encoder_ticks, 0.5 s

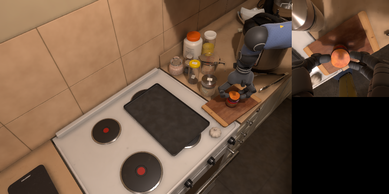R joints 133 65 -134 116 -79 13 -91, 631 -488 987, 0 0 -100, -68 -73 -1, 48, tips 0 -37 160, 15 33 160, -15 33 160. Torso joints 650. Base. Camera 370 253 1836, 52 -39 -76, -68 -73 -10
3560,2784,528,3373,1150,2197,1018,48,0,-37,160,15,33,160,-15,33,160,650,0,0,2048

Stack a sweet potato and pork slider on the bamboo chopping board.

3560,2785,528,3373,1149,2196,1018,90,0,-66,177,15,67,178,-15,67,178,650,0,0,2048
